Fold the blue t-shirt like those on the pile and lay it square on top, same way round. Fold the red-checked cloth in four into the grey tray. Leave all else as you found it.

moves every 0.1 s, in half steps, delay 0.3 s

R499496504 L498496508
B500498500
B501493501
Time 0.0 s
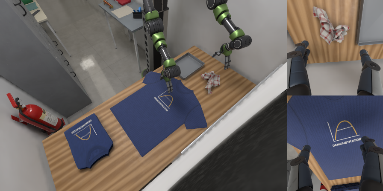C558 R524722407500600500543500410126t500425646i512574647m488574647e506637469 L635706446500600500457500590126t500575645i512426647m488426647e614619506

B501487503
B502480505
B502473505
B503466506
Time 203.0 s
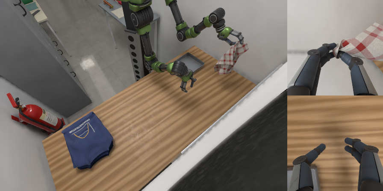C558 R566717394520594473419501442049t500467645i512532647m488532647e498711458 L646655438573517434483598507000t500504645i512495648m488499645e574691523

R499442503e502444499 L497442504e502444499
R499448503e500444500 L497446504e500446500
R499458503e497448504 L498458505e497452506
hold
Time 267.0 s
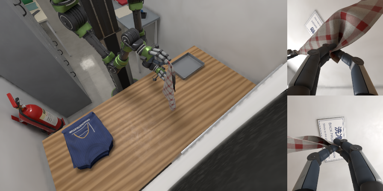C558 R515619366576486437490401509000t500500642i512504648m488502648e429681428 L526684389539476411567573510000t500502643i512496647m488496646e474696520

R458544470502470501500 L515486506496516544500
R458546470502470501500 L517486507496516544500
R459546471500468503500 L518486506496516544500
R459546471500468503500 L518488506496516544500
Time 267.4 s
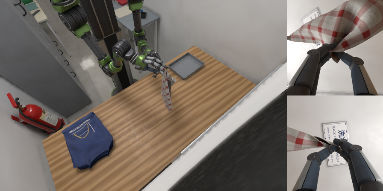C558 R509626362587488452490401507000t500500642i512504648m488502648e419684424 L528683389536484408549587503000t500502643i512496647m488497646e473696520

R461548472500468503500 L518490506496516544500
R463548473500470503500 L518492506497516542500
R466546476500470503500 L517494507499520536500
R468544480500470503500 L520494507499526526500
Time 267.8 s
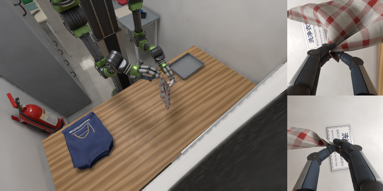C558 R503634357594489467490401504000t500500642i512504647m488502648e412685421 L531681390531490406526597498000t500501643i512494648m488497646e474696518

R471544482500470503500 L520496507501534516500
R473544483500472503500 L520498507501538508500
R473544483500472503500 L520496507500540503500
R473544483500472503500 L520498507500542500500
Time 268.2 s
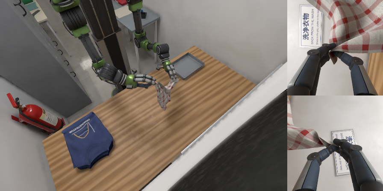C558 R498642353598491484491400502000t500500642i512504647m488502648e407686418 L534680391522495403505600495000t500500643i512494648m488497646e477696514

R474544484499472504500 L520498507501542498500
R476542485498474503500 L518498506501540498500
R478542487498474503500 L518498506501540498500t500478485
R477542488499474502500 L518498503503538500500
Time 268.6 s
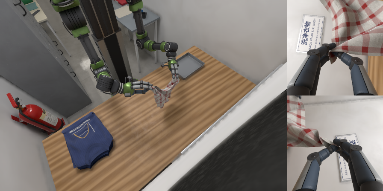C558 R493649350600493500493400500000t500500642i512503647m488503648e404684414 L537680391501496400500600496000t500500642i512494648m488497647e482695509

R477542488500474503500 L519498504503538500500
R478542489500476503500 L518498503503538500500
R480542490499476504500 L517498504500538500500
R480538490498476503500 L517498504500536500500
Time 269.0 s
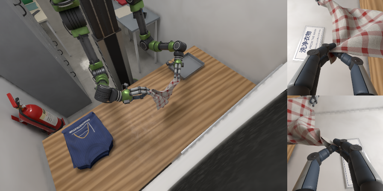C558 R490657348599494515494400500000t500500642i512503647m488503648e403683410 L540680392478497402500600497000t500500642i512494648m488496647e491693502

R481538492498476503500 L515498503501534498500
R483538493499478502500 L516498502501534498500
R485536494500478503500 L516498502501532498500m500523486
R485536494500480503500 L515500503503532500500
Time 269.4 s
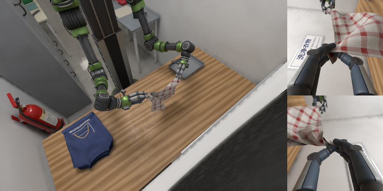C558 R486664346596496528496400500000t500500642i512503647m488503648e403680405 L542681392458497409499600497000t500499642i512494648m488496647e501689496

R486534495499480504500 L513500502503530500500
R487534498498482503500 L513500502503530500500
R488530496498482503500 L512498501501528498500
R488530499499482502500 L512498501501526498500
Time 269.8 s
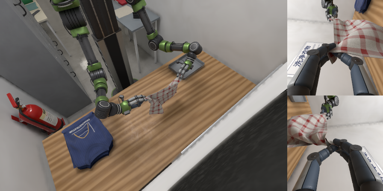C558 R484670345591497540497400499000t500500642i512503647m488503648e404677401 L545681393442498418500600498000t500499642i512494648m488496647e510684490

R490528497499482502500 L510500503501524498500
R491528499500484503500 L509500501500524500500
R491524499500486503500 L509500501500522500500
R492522501499488502500 L506500502500520500500
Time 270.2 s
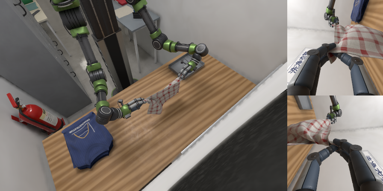C558 R482676344587499549498400500000t500500642i512503647m488503648e404674397 L547681393430499429500600499000t500499642i512494648m488496647e518678485

R493514503
L500498503501508498500
R498500503500498500500
R498498503500498500500
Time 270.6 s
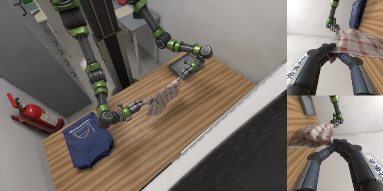C558 R481680344582499557500400500000t500500642i512503647m488503648e406671394 L548681393421499438500600499000t500499641i512494647m488496647e524672480

L499498502500500500500
hold
hold
hold
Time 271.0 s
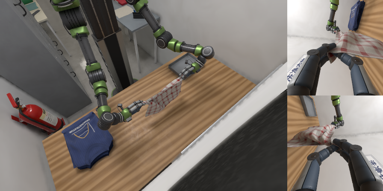C558 R480681344581499558499400500000t500500642i512503647m488503648e406670393 L548681393419500441500600500000t500499641i512494647m488496647e525670479

hold
hold
hold
hold
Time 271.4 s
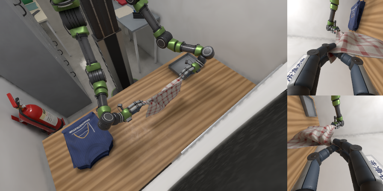C558 R480681344581500558499400500000t500500642i512503647m488503648e406670393 L548681393419500441500600500000t500499641i512494647m488496647e525670479

hold
hold
hold
hold
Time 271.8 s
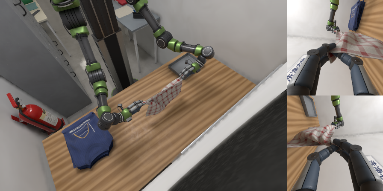C558 R480681344581500558499400500000t500500642i512503647m488503648e406670393 L548681393419500441500600500000t500499641i512494647m488496647e525670479

hold
hold
hold
hold
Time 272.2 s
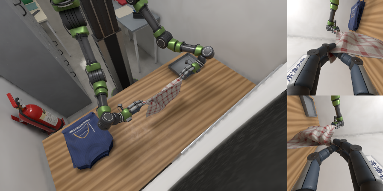C558 R480681344581500558500400500000t500500642i512503647m488503648e406670393 L548681393419500441500600500000t500499641i512494647m488496647e525670479

hold
hold
R500500503506512499500
R503500507511526498500
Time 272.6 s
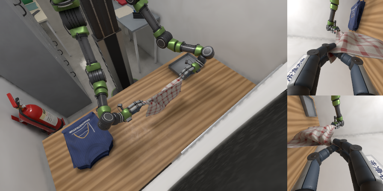C558 R480681344581500558500400500000t500500642i512503647m488503648e406670393 L548681393419500441500600500000t500499641i512494647m488496647e525670479

R503500510515536496500
R503500510518540496500
R502500511519540494500
R502500511522540494500
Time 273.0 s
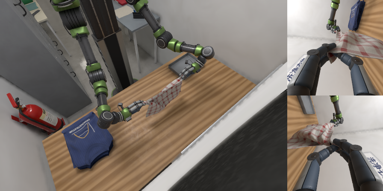C558 R481682344586497551499400496000t500500642i512503647m488503648e405672395 L549681393419500441500600500000t500499641i512494647m488496647e525670479

R502498511523540492500
R503500510525538493500
R503498510526538491500
R503500510527536490500
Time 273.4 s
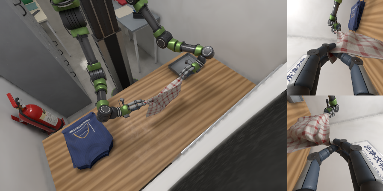C558 R482682345595490530494401486000t500500642i512503647m488502648e401681406 L548681393419500441500600500000t500499641i512494647m488496647e525670479

R502500511528536488500
R502500511528534488500
R505500511529532487500
R503500510530530485500
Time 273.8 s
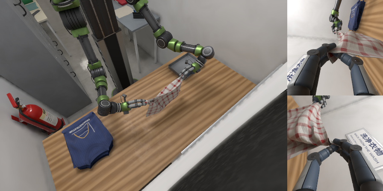C558 R483682345598483507486404474000t500500642i512503647m488502648e397687416 L549681393419500441500600500000t500499641i512494647m488496647e525670479

R503500510533530482500
R503500510533528482500 L499498502
R504500508534524480500
R503500507535522478500
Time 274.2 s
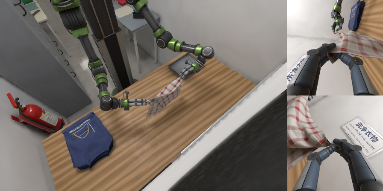C558 R484682346596476486473411463000t500500642i512503647m488502648e395691426 L549681393419500441500600500000t500499641i512494647m488496647e525670479

R503500507535520476500
R503500507535518476500
R503500507534514473500
R503500507534512473500
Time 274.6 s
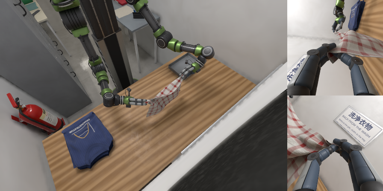C558 R484682347590470468458424451000t500500642i512504647m488502648e393693434 L549681393419500441500600500000t500499641i512494647m488496647e525670479

R503500507535510471500
R501500506534508470500
R501500506534506470500
R502500504532504469500
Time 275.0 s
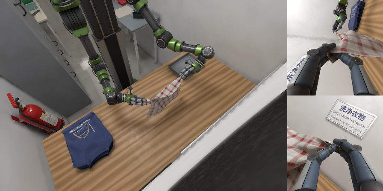C558 R485682347582465454443442442000t500500642i512504647m488502648e391694440 L549681393419500441500600500000t500499641i512494647m488496647e525670479

R502500504533500467500
R500500503533498467500
R499500502533494467500
R498500503532492469500
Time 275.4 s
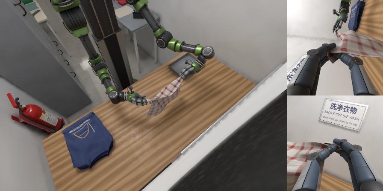C558 R486682348574462445433464435000t500500642i512504647m488501648e390695443 L549681393419500441500600500000t500499641i512494647m488496647e525670479

R498498503532488469500
R499498502531484470500
R499498502531482473500
R499496502530480475500
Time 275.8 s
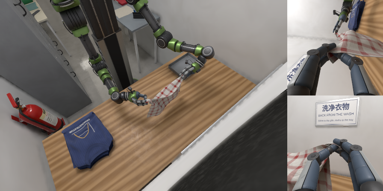C558 R486682348569460440431490428000t500500642i512504647m488501648e391695443 L549681393419500441500600500000t500499641i512494647m488496647e525670479

R497496500533478477500
R497496500534476480500
R496498499534474483500
R496498499533474484500
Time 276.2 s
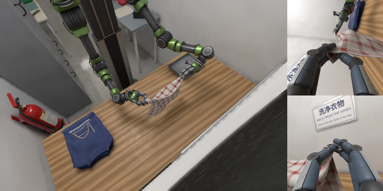C558 R486682348569461439439513422000t500501642i512504647m488501648e392695442 L549681393419500441500600500000t500499641i512494647m488496647e525670479

R496498499534472487500
R497498500535472488500
R497496500536472491500
R496496502535474493500
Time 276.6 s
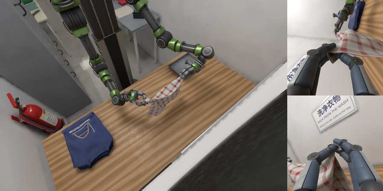C558 R486682348574465442453534419000t500501642i512504647m488501648e392694440 L549681393419500441500600500000t500499641i512494647m488496647e525670479

R494496501525482496500
R496498502
hold
R499498502
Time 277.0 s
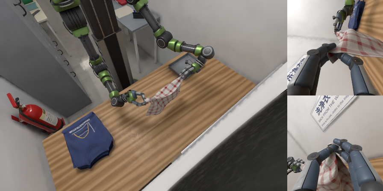C558 R486682348581472448467552421000t500501642i512504647m488501647e393694438 L549681393419500441500600500000t500499641i512494647m488496647e525670479

hold
hold
hold
hold
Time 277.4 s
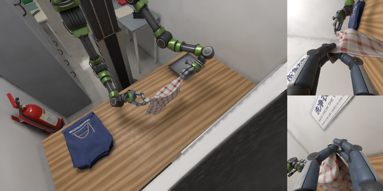C558 R485682348582474449469555422000t500501642i512504647m488501647e393694438 L549681393419500441500600500000t500499641i512494647m488496647e525670479

R499498502
hold
hold
R499498502513490499500
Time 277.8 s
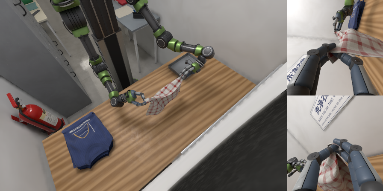C558 R485682348582474449469555422000t500501642i512504647m488501647e393694438 L549681393419500441500600500000t500499641i512494647m488496647e525670479

R496498502526482499500
R494496501534476497500
R496496499537474500500
R496496499537472500500
R497496498538472502500
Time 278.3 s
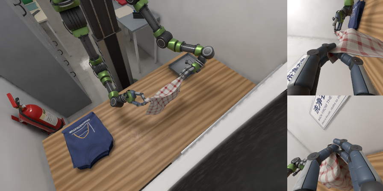C558 R486682348585478452474561425000t500501642i512504647m488501647e393694437 L549681393419500441500600500000t500499641i512494647m488496647e525670479

R496496499538474502500
R496496499538474505500
R496498499538476505500
R496496499539476508500
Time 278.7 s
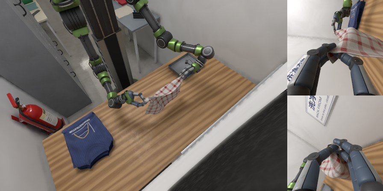C558 R485681348592487462485576437000t500501642i512504647m488501647e393693436 L549681393419500441500600500000t500499641i512494647m488496647e525670479

R497496498539476508500
R497496498539476508500
R497496498537478510500
R497498498539478511500
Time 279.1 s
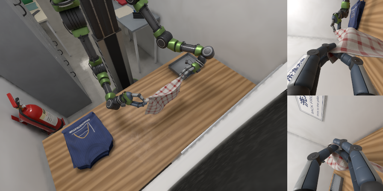C558 R485682348596496472489586451000t500501642i512504647m488501647e394693433 L549681393419500441500600500000t500499641i512494647m488496647e525670479

R497496498541480512500
R496496499541480512500
R496496499540482514500
R496496499540482514500
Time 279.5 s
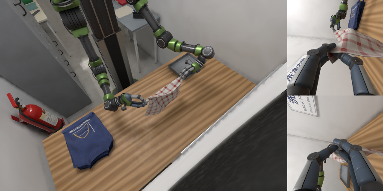C558 R485682347599507487489595472000t500501642i512504647m488501647e394692430 L549681393419500441500600500000t500499641i512494647m488496647e525670479

R497496498541484515500
R497496498540484516500
R497496498540486516500
R497496498539486518500
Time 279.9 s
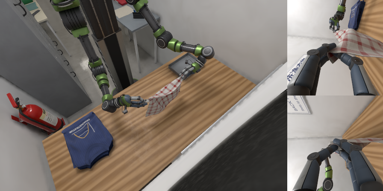C558 R485681347599516500484598493000t500501642i512504648m488501648e395691427 L549681393419500441500600500000t500499641i512494647m488496647e525670479

R495496497539486521500
R495496497538486522500
R495496497537486524500
R495496497537488524500
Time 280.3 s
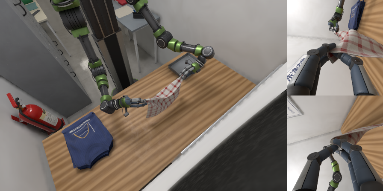C558 R484681347596524513474596513000t500501642i512504648m488501648e396690424 L549681393419500441500600500000t500499641i512494647m488496647e525670479

R495496497536488526500
R493496495535488527500
R493496495533488529500
R495496494532490530500
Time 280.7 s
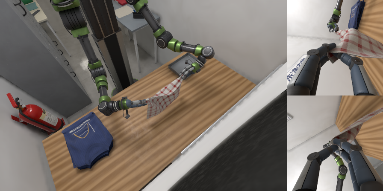C558 R484681346591533526460587530000t500501642i512504648m488501648e397688419 L549681393419500441500600500000t500499641i512494647m488496647e525670479

R495498497531490532500
R495496497530490534500
R495496497529490535500
R493496495528490537500
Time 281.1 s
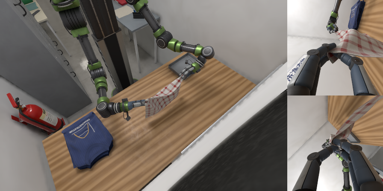C558 R483681345583541539445572542000t500501642i512504648m488501648e398685413 L549681393419500441500600500000t500499641i512494647m488496647e525670479

R495496494526490539500
R493496495523492536500
R495496497516494526500
hold
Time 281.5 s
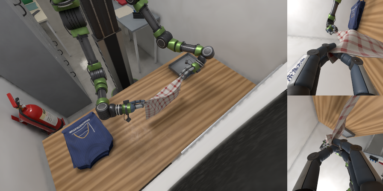C558 R482681345571548551430552549000t500501642i512504647m488501648e401681406 L549681393419500441500600500000t500499641i512494647m488496647e525670479

hold
hold
hold
hold
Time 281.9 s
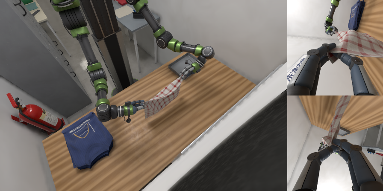C558 R481681344562553558422537550000t500501642i512504647m488501648e404677401 L549681393419500441500600500000t500499641i512494647m488496647e525670479

hold
hold
hold
R495508504 L498508506
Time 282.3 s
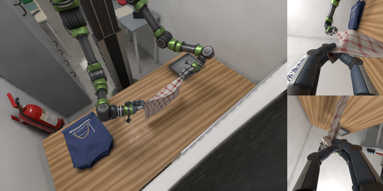C558 R481681344562553558422537550000t500501642i512504647m488501648e404677400 L549681393419500441500600500000t500499641i512494647m488496647e525670479

R492518504 L497516508501500498500
R491528506500500503500 L496526512
R490530507 L496530512
R487534508500500503500 L495534514501500498500
R486536510500500503500 L494536515502500497500
R485540511500500503500 L492538519
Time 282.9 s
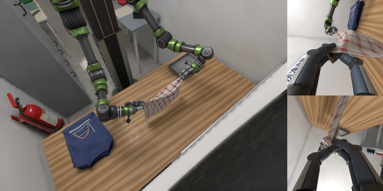C558 R481683344562553558422537550000t500501642i512504647m488501648e403677401 L549684394419501441500600500000t500499641i512494647m488496647e525671479

R483540513499500504500 L492540521502502497500
R482542514 L489540522502502497500
R482542519499500504500 L489542522503500495500
R482540522499500504500 L485542524503500495500
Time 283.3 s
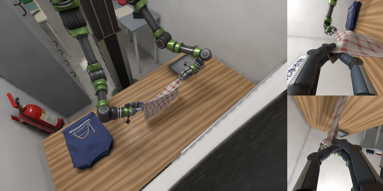C558 R479689345561554558421535550000t500501642i512504647m488501648e402679403 L548690396419502441502600501000t500499641i512494647m488496647e523673481

R481540523 L484540526503500495500
R480540528499500504500 L480538528503500495500
R479540529 L479538529505500493500
R477538533499500504500 L474538533505500493500
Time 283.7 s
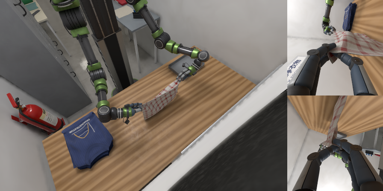C558 R476697348560556558420534550000t500501642i512504647m488501648e400681406 L546697399419505441504600503000t500499641i512494647m488496647e521675483

R473538535 L473538535505502493500
R470538538501500506500 L470538538505502493500
R470536542 L471536541505500493500
R469536544501500506500 L469534544505500493500
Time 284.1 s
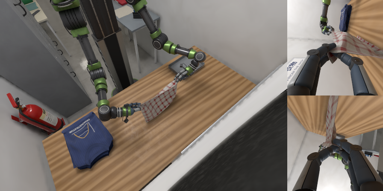C558 R473703352559557557420532550000t500501642i512504647m488501648e398684411 L543704403420509441507600505000t500499641i512494647m488496647e517679487

R467536546 L467536546506500492500
R467536546501500506500 L466534547506502492500
R467536546 L467534546505502493500
R469536544 L467534546505500493500
